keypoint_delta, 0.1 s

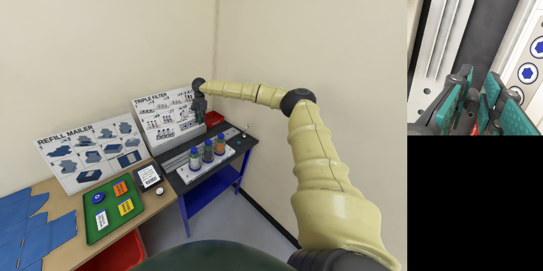R -23 493 774, 1 100 1, -66 -1 75, 18. Base. Head -16 39. Camera 1465, 0 63 78, 100 0 0

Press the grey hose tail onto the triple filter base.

R471499456492501505504501490 B500500500
